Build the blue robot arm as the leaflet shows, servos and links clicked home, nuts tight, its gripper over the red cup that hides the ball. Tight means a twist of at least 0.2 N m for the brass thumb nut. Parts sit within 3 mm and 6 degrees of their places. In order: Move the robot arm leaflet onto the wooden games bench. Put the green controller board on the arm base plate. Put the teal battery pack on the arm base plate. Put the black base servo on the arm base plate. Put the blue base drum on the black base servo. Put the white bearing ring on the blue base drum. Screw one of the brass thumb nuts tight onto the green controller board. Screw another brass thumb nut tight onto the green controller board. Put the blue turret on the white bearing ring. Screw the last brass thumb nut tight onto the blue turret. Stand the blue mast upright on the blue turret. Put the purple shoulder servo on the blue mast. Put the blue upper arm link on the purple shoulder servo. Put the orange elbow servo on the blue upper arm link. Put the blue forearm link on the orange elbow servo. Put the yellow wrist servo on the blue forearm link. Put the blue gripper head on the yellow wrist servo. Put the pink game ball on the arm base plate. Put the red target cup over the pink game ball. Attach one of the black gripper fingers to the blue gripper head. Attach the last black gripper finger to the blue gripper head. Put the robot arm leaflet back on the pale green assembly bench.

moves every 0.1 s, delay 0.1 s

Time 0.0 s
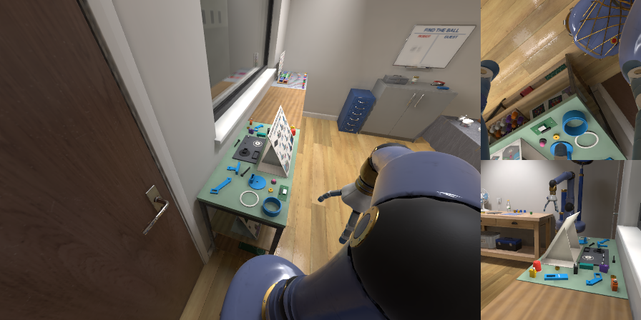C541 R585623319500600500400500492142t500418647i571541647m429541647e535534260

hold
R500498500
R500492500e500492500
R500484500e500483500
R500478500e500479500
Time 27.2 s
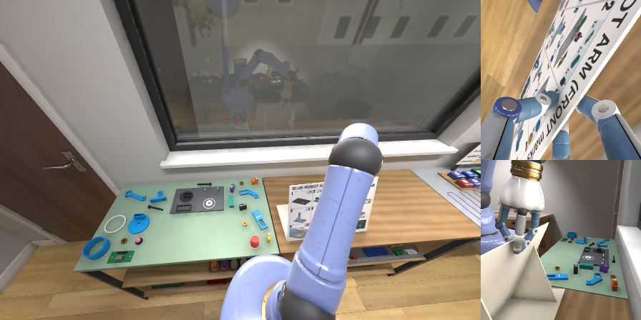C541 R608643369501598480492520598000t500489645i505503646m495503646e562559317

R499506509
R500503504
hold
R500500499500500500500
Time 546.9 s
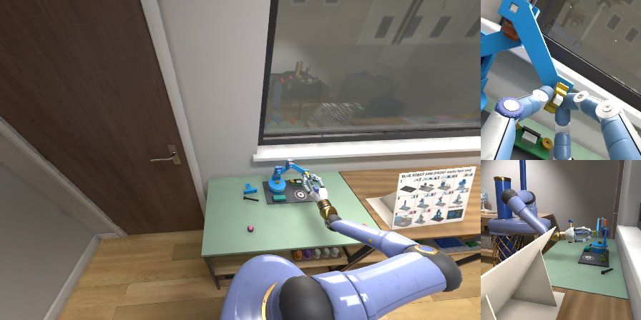C541 R593666401481487597598496518008t500482651i506506645m494506645e618617282

hold
R500500501
R500499501
R500499502
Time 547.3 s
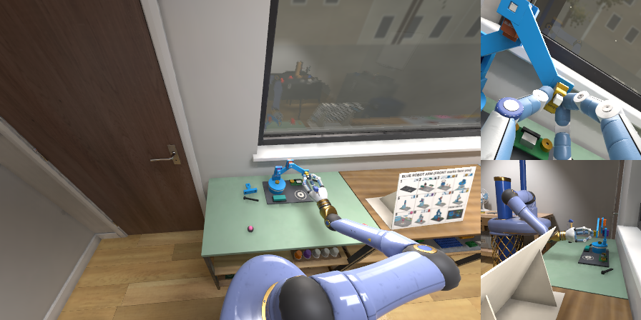C541 R593666401481487597598496518008t500482651i506506645m494506645e618617283

R500500502
R500500502
hold
R500500501
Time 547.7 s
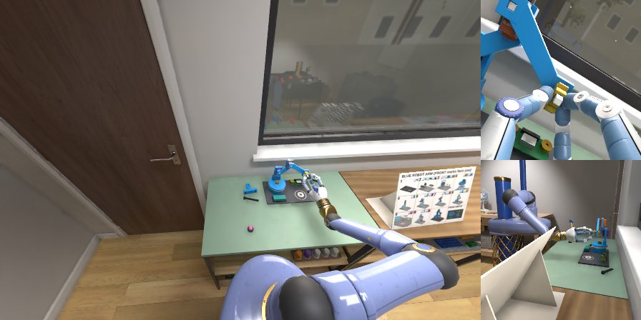C541 R593665402481487597598496518008t500482651i506506645m494506645e618618283

R500500502
hold
R500500502
hold
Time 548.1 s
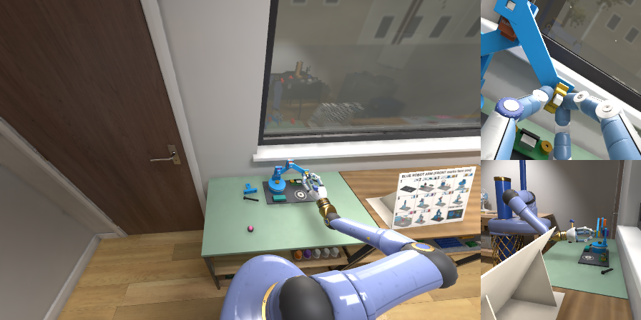C541 R593666403481487597598496518008t500482651i506506645m494506645e618618284

R500500502
hold
R500500502
hold
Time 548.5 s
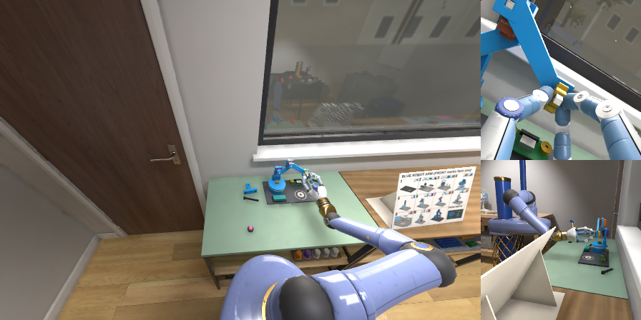C541 R593666403481487597598496518008t500482651i506506645m494506645e617618285

R499499502
hold
R500500501
R500500501
